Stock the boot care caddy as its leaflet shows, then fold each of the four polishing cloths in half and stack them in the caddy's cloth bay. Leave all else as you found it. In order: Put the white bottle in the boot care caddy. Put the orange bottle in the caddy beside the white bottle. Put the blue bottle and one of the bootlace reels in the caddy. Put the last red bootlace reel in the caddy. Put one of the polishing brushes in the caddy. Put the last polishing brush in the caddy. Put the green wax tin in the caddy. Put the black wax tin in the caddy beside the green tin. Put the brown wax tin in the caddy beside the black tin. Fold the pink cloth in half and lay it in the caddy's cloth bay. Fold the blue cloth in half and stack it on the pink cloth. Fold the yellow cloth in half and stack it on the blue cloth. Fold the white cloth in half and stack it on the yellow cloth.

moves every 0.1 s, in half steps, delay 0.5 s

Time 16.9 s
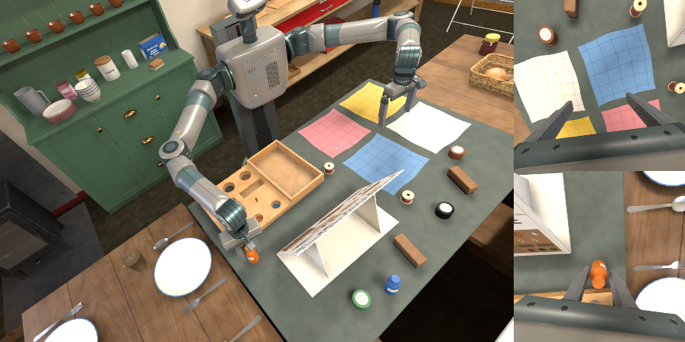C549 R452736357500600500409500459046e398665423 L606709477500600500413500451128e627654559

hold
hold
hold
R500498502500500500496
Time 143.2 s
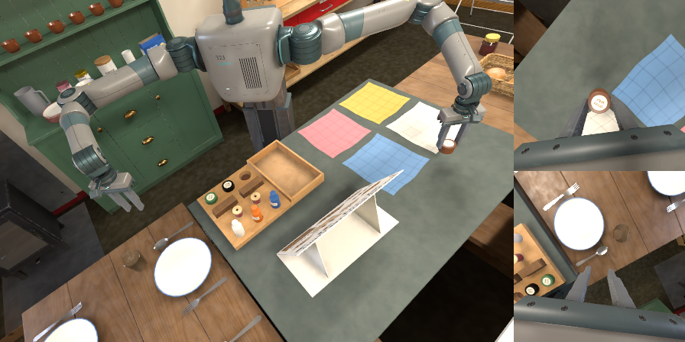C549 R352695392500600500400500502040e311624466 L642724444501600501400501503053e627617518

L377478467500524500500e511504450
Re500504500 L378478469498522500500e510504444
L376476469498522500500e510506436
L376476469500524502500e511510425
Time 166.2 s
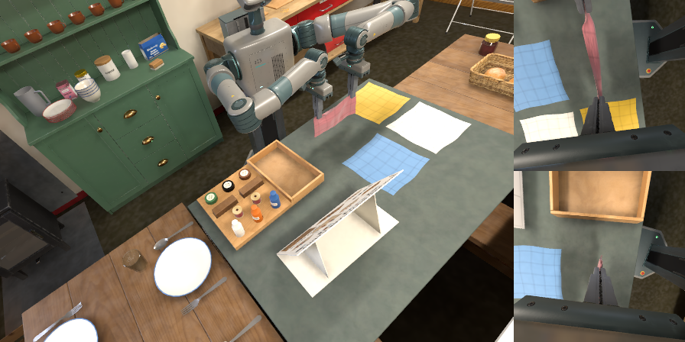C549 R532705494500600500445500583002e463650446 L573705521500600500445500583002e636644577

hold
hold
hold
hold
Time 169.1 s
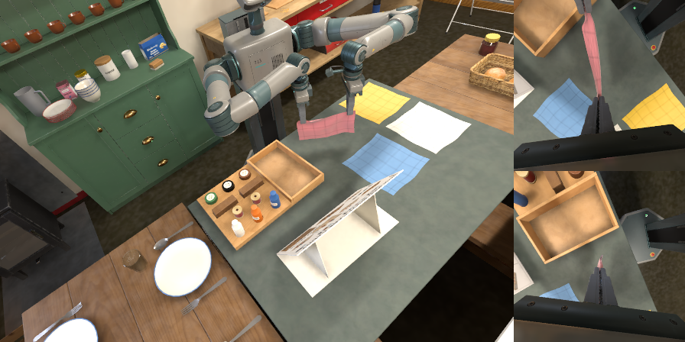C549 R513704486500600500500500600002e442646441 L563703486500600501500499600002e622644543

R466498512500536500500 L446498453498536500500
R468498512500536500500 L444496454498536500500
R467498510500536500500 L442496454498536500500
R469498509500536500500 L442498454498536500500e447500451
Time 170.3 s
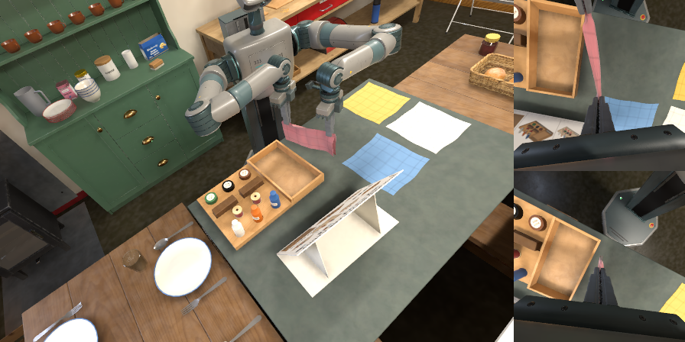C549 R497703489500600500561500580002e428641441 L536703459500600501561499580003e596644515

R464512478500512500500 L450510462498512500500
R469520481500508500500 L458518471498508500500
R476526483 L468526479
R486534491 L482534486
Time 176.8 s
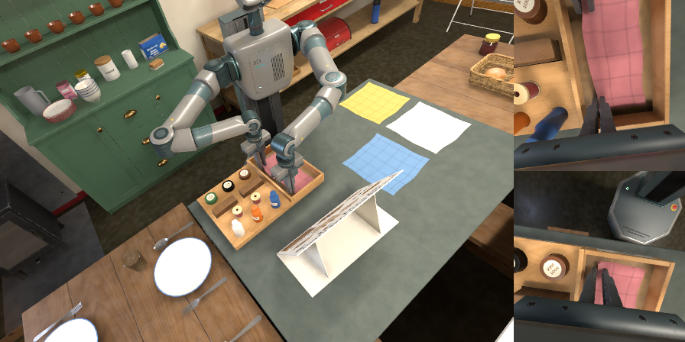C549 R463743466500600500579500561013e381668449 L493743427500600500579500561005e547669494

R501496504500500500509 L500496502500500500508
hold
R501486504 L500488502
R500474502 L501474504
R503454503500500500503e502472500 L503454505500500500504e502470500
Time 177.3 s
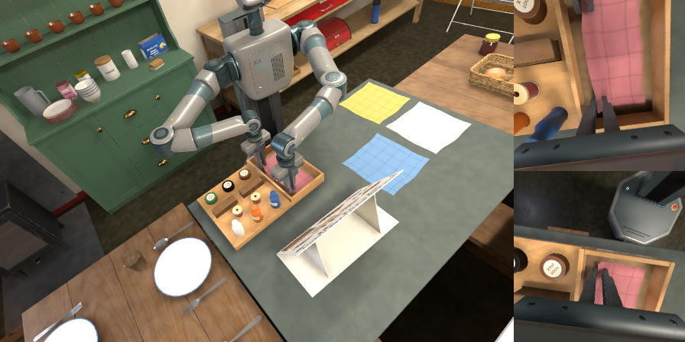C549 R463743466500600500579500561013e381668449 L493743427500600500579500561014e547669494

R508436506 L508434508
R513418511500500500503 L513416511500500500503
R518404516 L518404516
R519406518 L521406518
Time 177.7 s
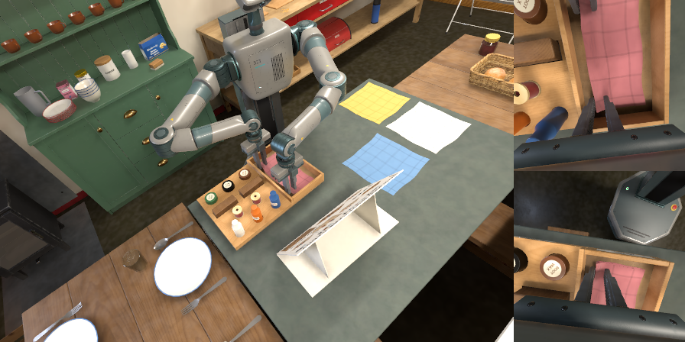C549 R463742467500600500579500561022e381667449 L493742427500600500579500561022e547668493

R518420516e521450493 L518420516
R513446511e511466495 L511444514
R506470507
R501488504500500500503
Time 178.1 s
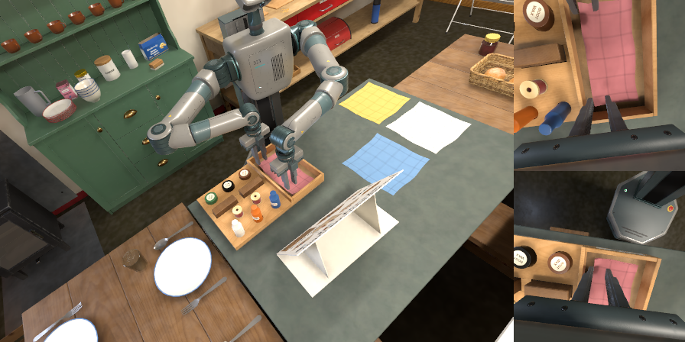C549 R464731467500600500579500561028e383660448 L494731428500600500579500561029e550660494

hold
hold
hold
hold
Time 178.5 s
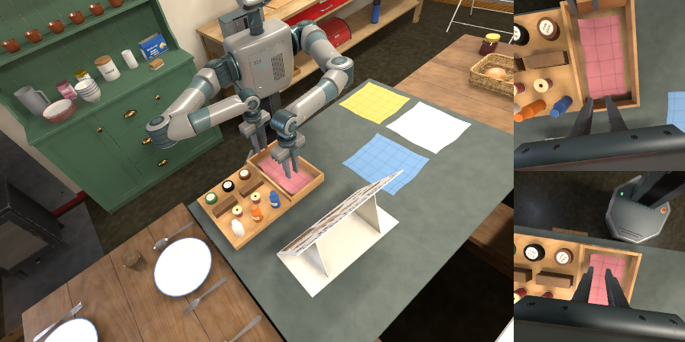C549 R467718469500600500579500561028e386653447 L497718430500600500579501561029e553654495

hold
R509498502500496500500 L514498507500496500500
R517498502500492500500 L529498512500492500503
R533498501500482500500 L556498520500482500500e552496512
R547498499500476500503 L579498529500474500500
R559498497500468500500 L599496536500468500500
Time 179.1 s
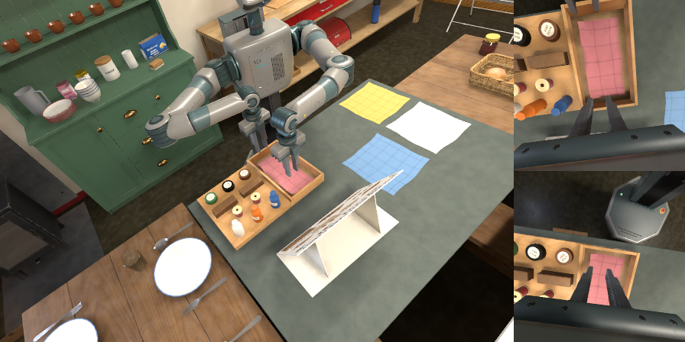C549 R467718470500600500579500561031e386653447 L497718430500600500579500561029e553654495

R565498497500466500500 L606496541500466500503
R569498496500462500500 L609496542500464500500
R568498494500462500500 L607498545500464500500e596498543
R570498492500462500500 L606498547502462500500e591496547
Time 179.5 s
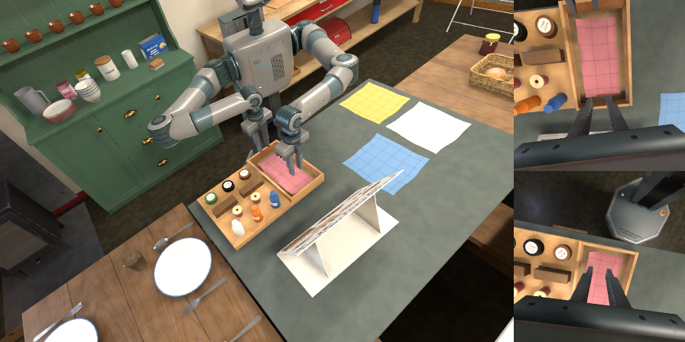C549 R471718469500600500574500568034e390653445 L504718432500600500574500568032e561653497

R572498491498464500504 L606498549502462500503e590498551
R574498491498464499500 L604498550502462500500e584500552
R578498490500464498500 L604498548500464500500
R578500490500464498500 L602498548500464500500
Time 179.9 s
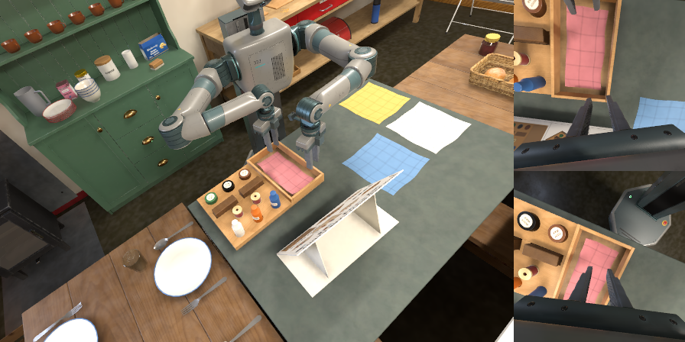C549 R482718468500600501558500582034e402654442 L523718439500600499558501581035e579653503

R579498488500464500503e575502495 L599498547500464500503
R580502481498462499500e576498499 L597502545502462500500
R583504477498462499500e572502500 L594506540502462500500
R583508468500462498500 L592510534502462500500
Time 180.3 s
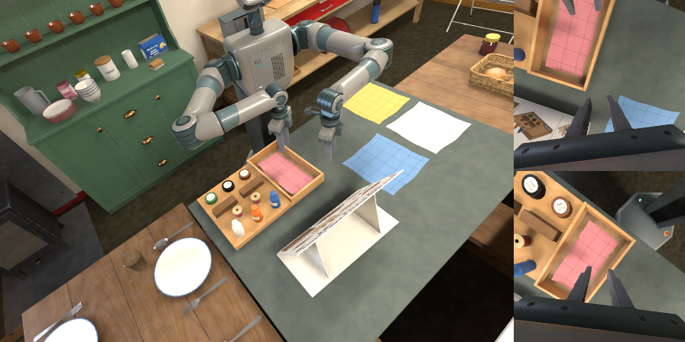C549 R497718466500600500536500593038e415654440 L543718448500600499536501593038e595652513

R584510464500464500500 L591510528500464500503
R585512462500464500500 L588512527500464500500
R587514461498464499504 L586512525500464500500
R590514463498462499500 L584512526502464500500e535506543
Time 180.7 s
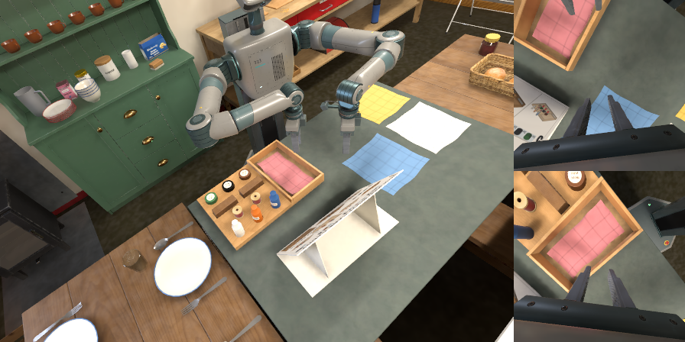C549 R509718463500600500517500599041e428654439 L558718454500600499517501599041e608653523

R589514461498462499500 L582512526502462500500e533504544
R592514462500464498500 L580514525500462500500
R593514460500464498500 L580514525500462500504
R596512461500464498500 L577514523500464500500
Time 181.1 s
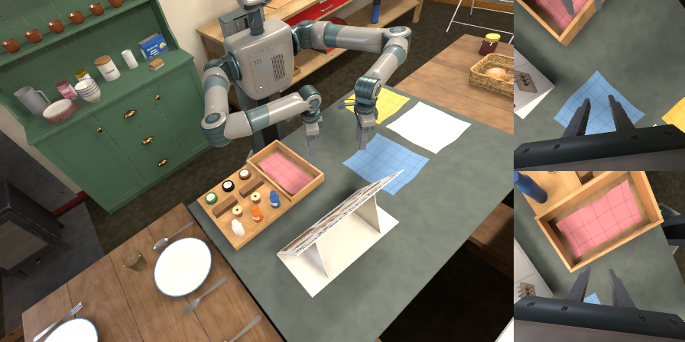C549 R524720456499600501495499600045e441656440 L573720459500600499495501600044e616655533

R598512461498462499503 L575512522500464498500
R598514463498462499500 L573512522500464498500
R599514465498464499500 L571512520500464498500
R597516467498466499500 L568514519500464500500e514504525
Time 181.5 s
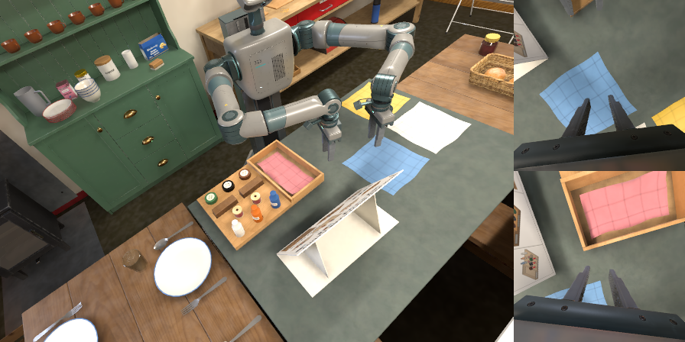C549 R542723448499600501470499596045e455658443 L589723463499600500470500595048e622656541

R596520469497468497500 L565518516500468500503e513508522
R582528475497474497500 L558526511500474500500
R567532480497482497500 L551532507500482498500
R545534490 L536534504
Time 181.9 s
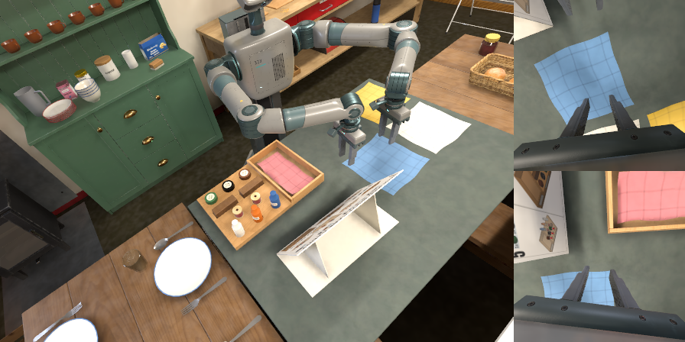C549 R559726442499600501450498587048e473659450 L602726467500600500450500587048e627658548

R528528496 L523526501
L510512500
R502504500
L499500502500500500500
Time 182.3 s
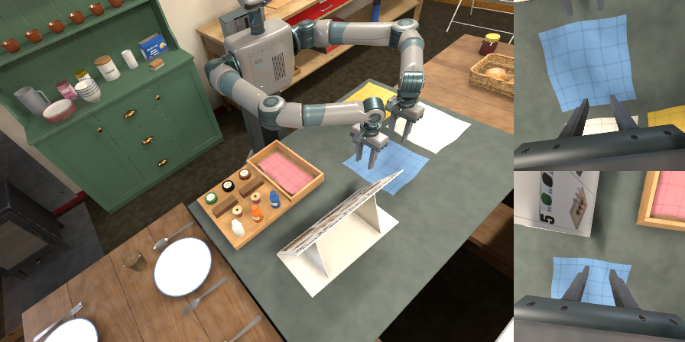C549 R572730438500600501438499579048e490662460 L612730468499600500439500579051e629660552

hold
hold
hold
hold
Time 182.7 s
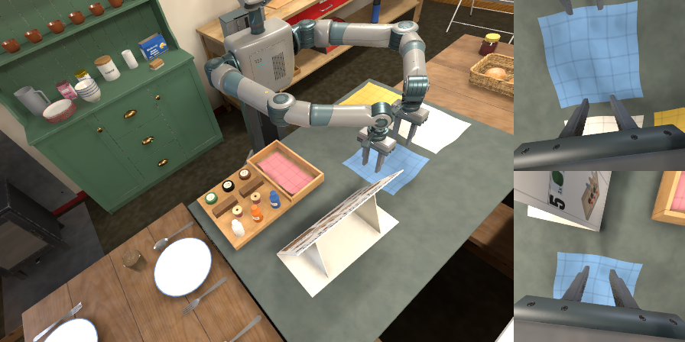C549 R576734437500600500437500578048e495664464 L615734468500600500437500578051e629662553

R494498501 L496496499
R494498499 L493496497
hold
L494496499
hold
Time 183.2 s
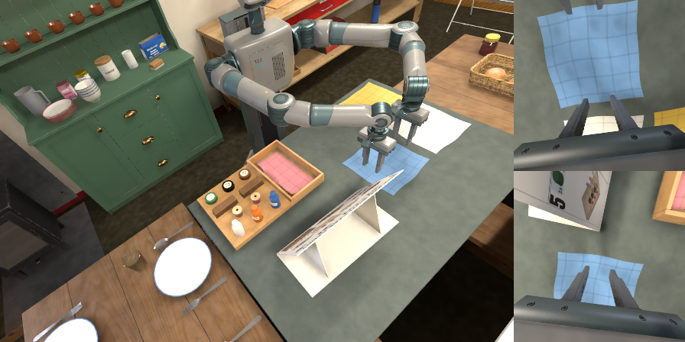C549 R576734437500600500437500578048e495664464 L615734468500600500437500578051e629662553

hold
R495506503 L498508500
R495518503 L498520500
R495536503 L500536500500502500500
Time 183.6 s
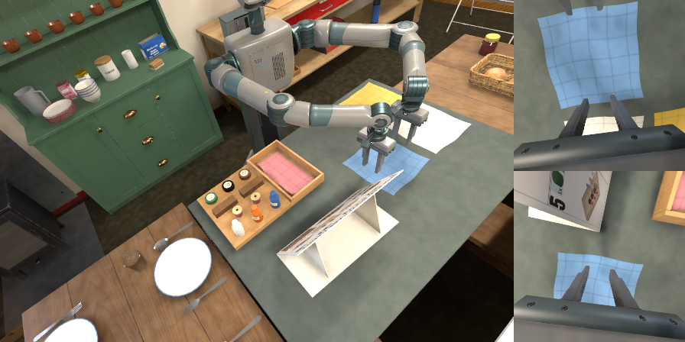C549 R576734437500600500437500578048e494664464 L614734468500600500437500578051e629662552

R496548501500502502500 L500546498
R497548503 L500548498
R499540502 L498542500
R497530503 L498528500
R494520501 L498520500
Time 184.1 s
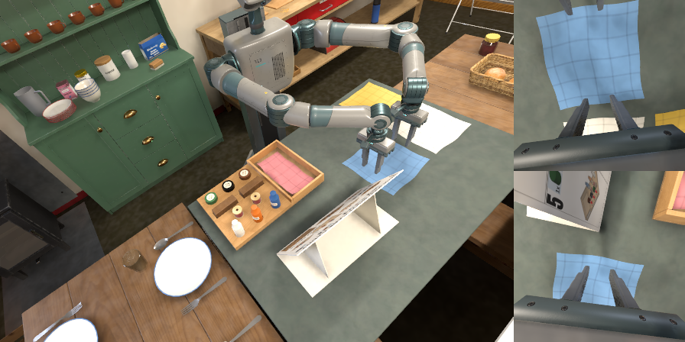C549 R576737437500600500438500578048e494665464 L614737468500600500438500578051e629663552

R494512501 L498512500
R496508501 L498508500
hold
L498502500500500500497
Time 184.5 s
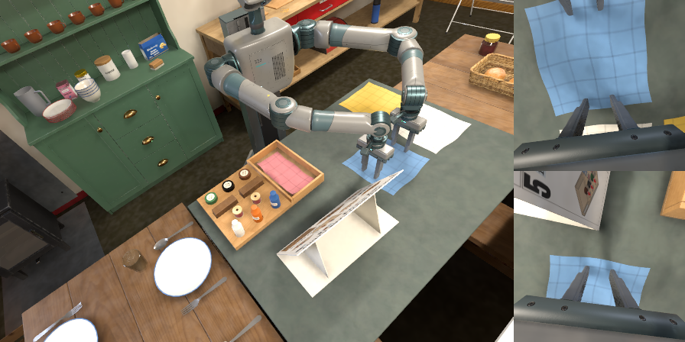C549 R576745437499600500438499579048e496670465 L615745468500600500438500579051e629667552

hold
hold
hold
hold
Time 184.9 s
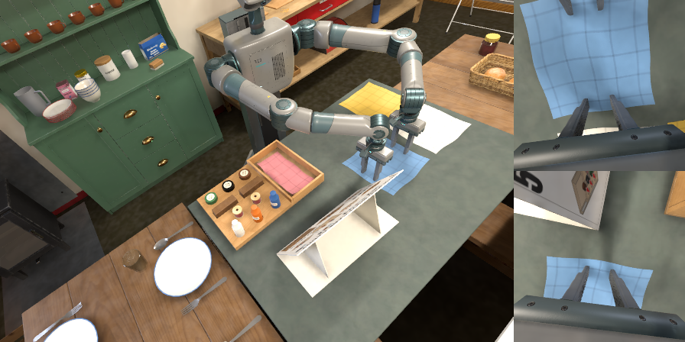C549 R576746437499600500438499579048e496671465 L615747467500600500438500579051e628669551

R497502503500500500497 L499502502500500500497
hold
hold
hold
R496502501500500500494 L499502502500500500494
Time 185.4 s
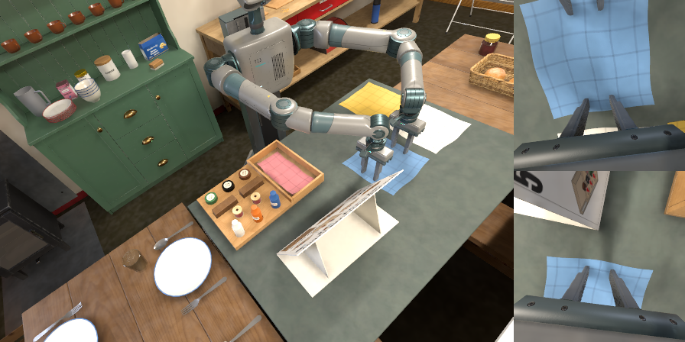C549 R576746437499600500438500579048e496671466 L615747467500600500438500579045e628669551

hold
hold
hold
R496502501500500498495 L498502500500500500495
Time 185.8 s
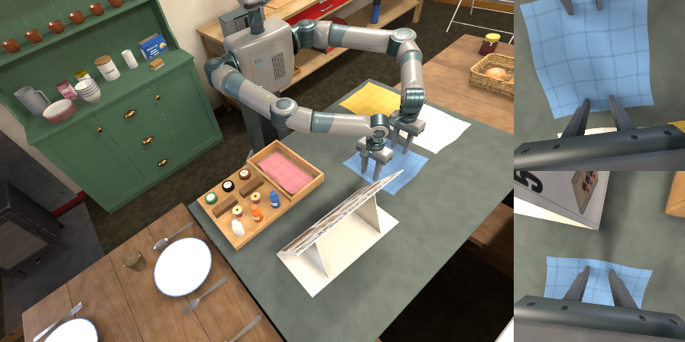C549 R576746437499600500438500579045e496671466 L615747467500600500438500579045e628669551

hold
hold
hold
R498502500500500500494 L499502502500500500494
hold
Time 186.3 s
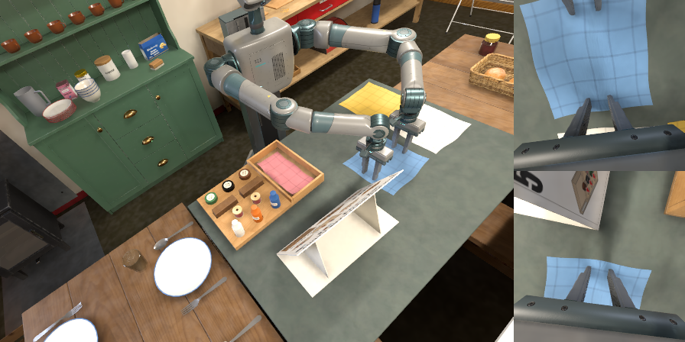C549 R576746437499600500438500579035e496671465 L615747467500600500438500579035e628669551

hold
hold
R496502501500500500495 L498502500500500500495
Le496498493
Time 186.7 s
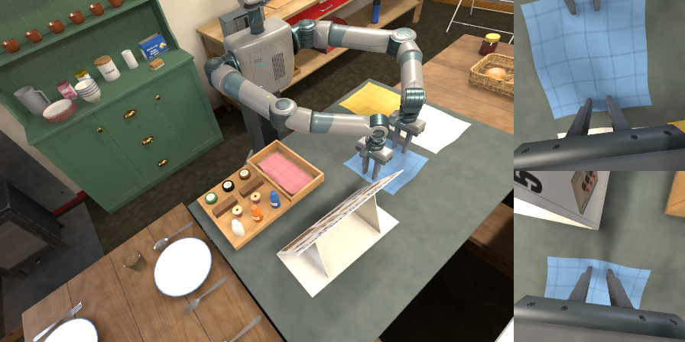C549 R576746437500600500438500579029e495671465 L615747467500600500438500579029e628669551

R496502501500500500495 L498502500502500500495
hold
hold
hold
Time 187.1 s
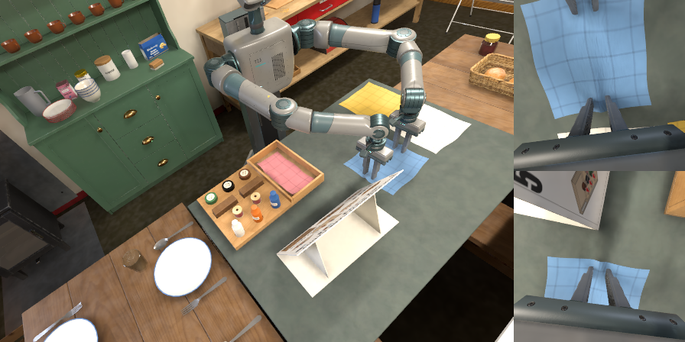C549 R576746437499600500438500579024e496671466 L615747467500600500438500579025e628669551

R498502500500500500494 L499502502500500500495
hold
hold
R496502501500500498500
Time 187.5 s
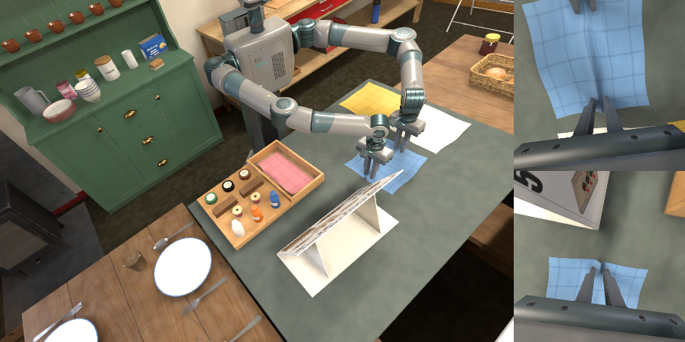C549 R576746437499600500438500579020e496670466 L615747467500600500438500579020e628668551

R496502501500500498496 L499502502500500500495
hold
R496502501500500500497
hold
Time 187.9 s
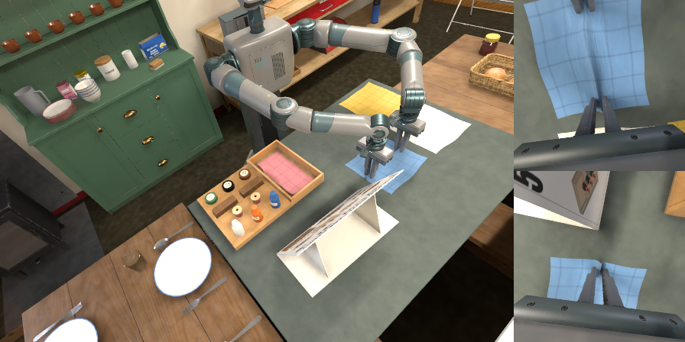C549 R576746437499600500438499579014e496671466 L615747467500600500438500579015e628668551

R496502501500500500503
hold
hold
R496498501 L498498500
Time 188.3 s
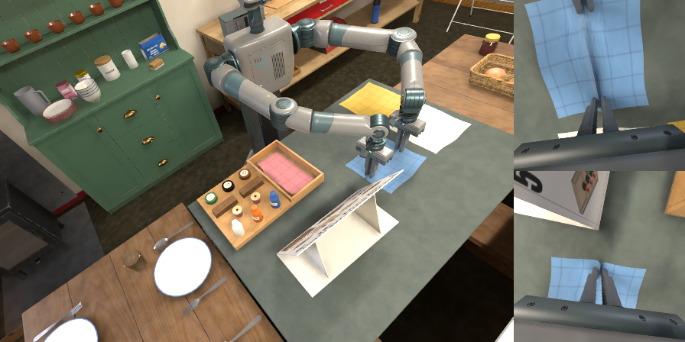C549 R576746437500600500438500579006e496671465 L615747467500600500438500579010e628668551

hold
hold
hold
hold
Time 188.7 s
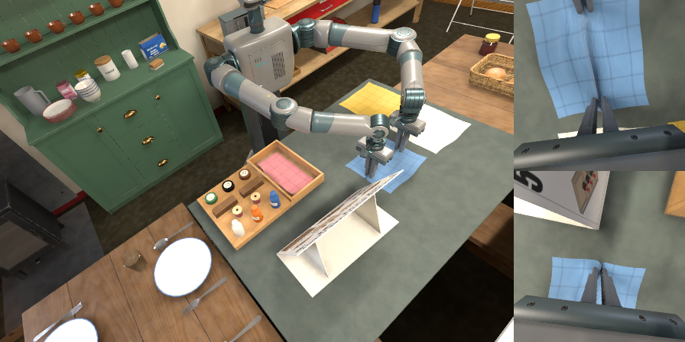C549 R576746437499600500438500579009e496671466 L615747467500600500438500579010e628668551

R497500503 L498500500
R497502503500500500497 L498502500500500500497
hold
R496502501500500500504
hold
R496502501500500500497 L499502502500500500497
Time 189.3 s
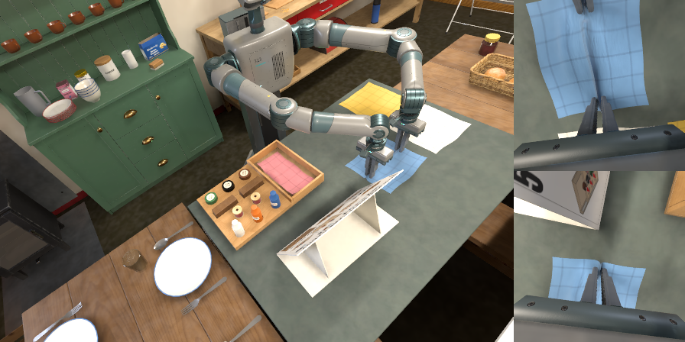C549 R576746437499600500438500579009e496670465 L615747467500600500438500579010e628668551

hold
hold
hold
hold
